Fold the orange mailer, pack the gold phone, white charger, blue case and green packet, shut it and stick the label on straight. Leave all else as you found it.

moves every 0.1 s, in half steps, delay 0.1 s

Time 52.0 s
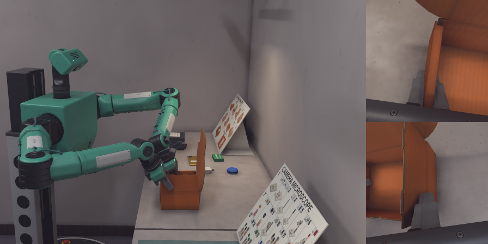C515 R494666622546582533519527406000e393621549 L503690683549587504503503400009e483611768

R569488511488506500500e570480531
R565496512486508498534
R547506515486508498500
R525512518488508498515
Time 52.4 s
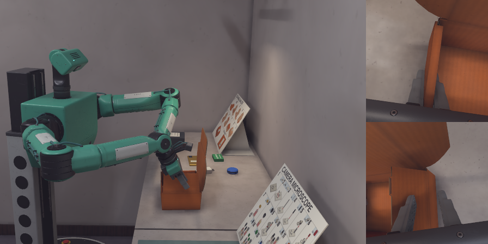C515 R507666624547585523515518403035e406617556 L503690683549587505505503400009e483611768

R509518521489508498500
R497526521491506497510
R492532515494504499500
R492534511
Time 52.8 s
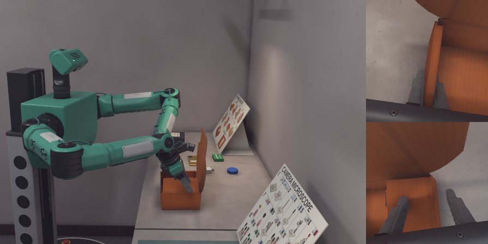C515 R508671628549586516511512401060e410618558 L503690683549587504504503400009e483611768

R491536508
R490538504500500500495
R491536497494504499500
R491534493488508500493
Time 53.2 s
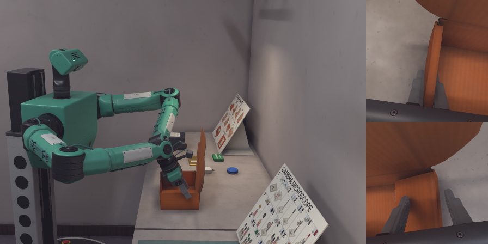C515 R507678628550586513510510401055e411621558 L503690683549587504503503400009e483611768

R491536493486508500500
R494540491488506500494
R497536492490504500500
R497526494492504499500
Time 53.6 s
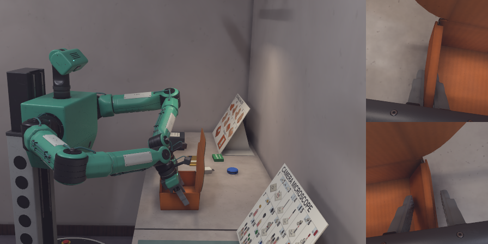C515 R505686627550586504505502400042e413623559 L503690683549587504503502400009e483611768

R497514492
R498504486e502496500
R500498486
R500498490498502500488
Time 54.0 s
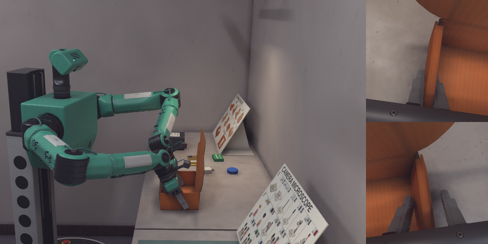C515 R505688626550586503505501400044e412623559 L503689682549587503503502400009e483611768

hold
R502498488496502501500
hold
R500500488496502499485
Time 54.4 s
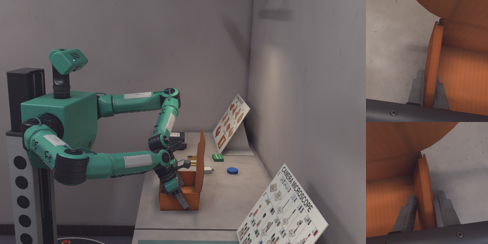C515 R505688626550587504505502400033e412623559 L503690682550587503503502400009e483611768

R501502494
R501508496496502501490
R502508498496502501480
hold
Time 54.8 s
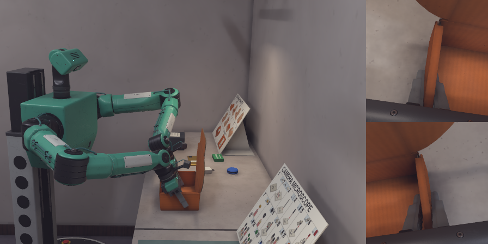C515 R505688626550587502504501400009e413623560 L502690683548588504503502400009e483611768

hold
hold
hold
L498498502500500500500
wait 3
R500506500498500500507 L500500502500500500525
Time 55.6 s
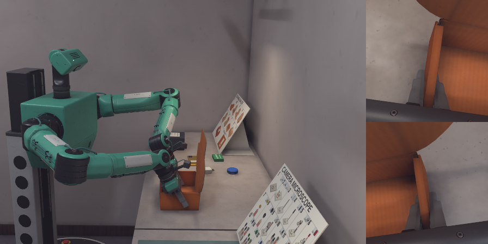C515 R505688626550586502504500400009e413623560 L502690683548588503504502400009e483611768

hold
hold
hold
R500508500500500500500 L494482501501500496500
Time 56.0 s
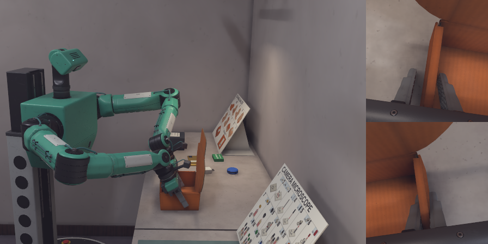C515 R505688626550586502504500400009e413623560 L503690683548588503504502400034e483611768

R502516502499500496500 L480444501
R504526501499500494507 L465412500497500496500e491448508
R504532501501500492507 L461402498
R504534501501500492500 L467418497498500500500
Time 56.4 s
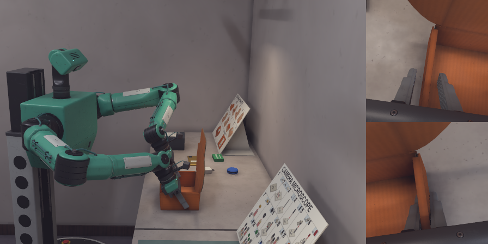C515 R506690626553585502504500400010e413625560 L496674683551586503504501400034e482602769

R504540501501500492500 L483458497
R504546501500500490500 L498490498
hold
hold
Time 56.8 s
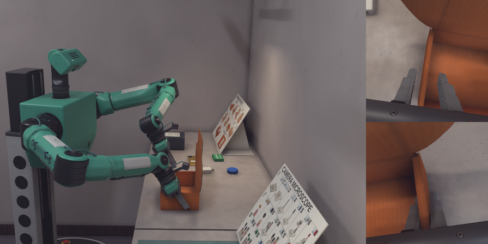C515 R506690626554584502504500400009e413625560 L494668682550586502504500400034e481599770

hold
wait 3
L504498497
L506498497
hold
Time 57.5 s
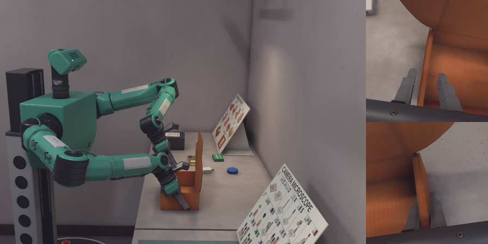C515 R506690626554584502504499400009e413625560 L494668682550586502504500400034e481600769

hold
R504542501501500492525 L503500508500502502540
R500530500501500496500 L513502542505520505540
R494510501500500502500 L525502581510540511540e486498610
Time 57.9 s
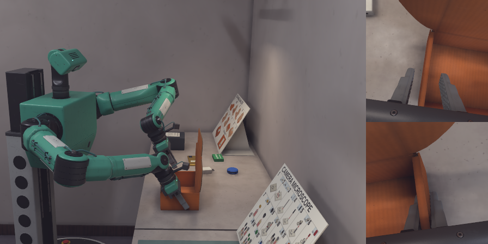C515 R506690626552585502504500400033e413625560 L496668685549587501498502400062e481600775

R486482500498500502500 L529500603512548514526e475496634
R478448502500500498500 L523498606512550514500e467502631
R465414500 L521496604512550512500e461510620
R455398499 L523498604512550512500e457514608
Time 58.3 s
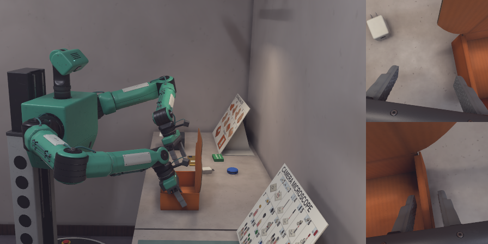C515 R501681626550587502504500400034e410620558 L502669708538592492461509409088e474600803

R456398489498502498500 L525500603512550514500e455516597
R458400479498504498500 L527502605514548514500e455516584
R458400468497504496500 L528504607514548512500e455520574
R459402460495504497500 L525504605514550512500e458520564
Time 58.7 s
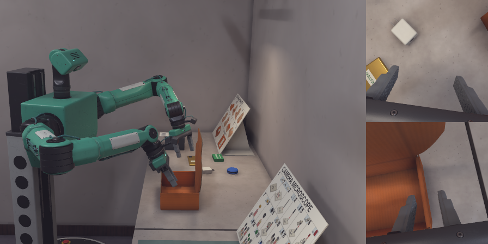C515 R492659621552586499501498400034e400611553 L508669731524597490429510430088e463604823

R459402458495504497500 L525506605514550514500e462518553
R459402460495504497500 L525510603514550514500e468518542
R459402460495504497500 L525514603514550512500e471516535
R461402460495506497500 L525518603512550512500e478516526
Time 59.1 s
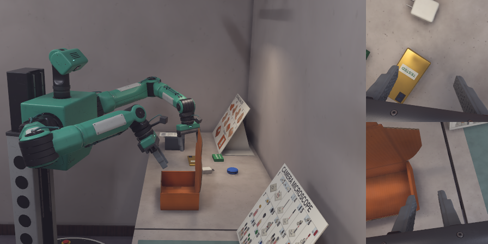C515 R483637612554584495498495400034e389605550 L513671754510599493408507462088e455608834

R461402458495506497500 L525520603514548512500e483512519
R461404458493504497500 L524518595514544512500
R459406458493504497500 L514510559507528507500
R461412462495506497500 L503504520
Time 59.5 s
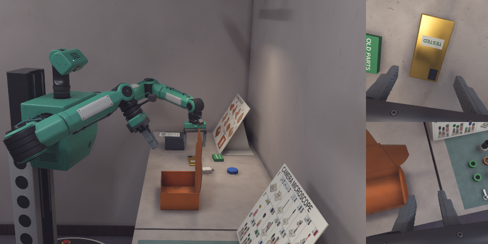C515 R475616603556582489495491401034e380600548 L518675773500600499400500492088e451610838

R476444478 L498500500502502500500
R490482491 L498498498
hold
hold
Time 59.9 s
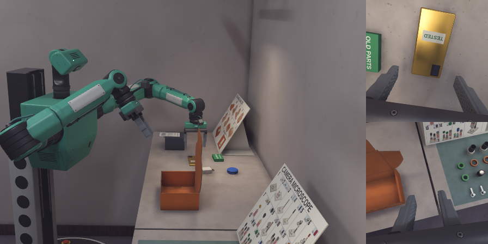C515 R472609600556582487493490401034e378599548 L518675773500600500400500492088e451610838

hold
R498498500
L496498501
L496498499
L496498499
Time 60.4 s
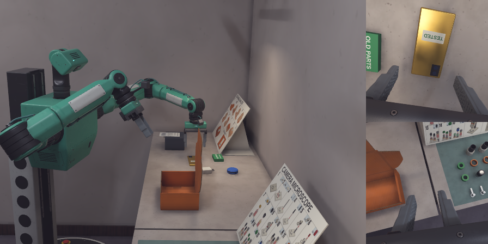C515 R472609600556582487493490401034e378599548 L517675773500600500400500492088e451610838

hold
hold
L497524480
L498552462
L497560460500502500500
